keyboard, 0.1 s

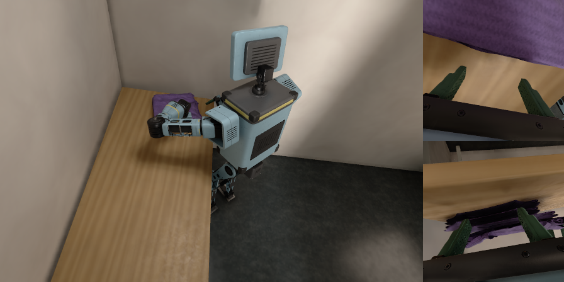R 197 1393 1363, -82 54 -20, 23 -1 -97, 80. L 5 1346 1104, 1 100 -1, 97 0 23, 90. Base. Camera 1436, 13 80 59, 99 -16 0

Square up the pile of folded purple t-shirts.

L> f6
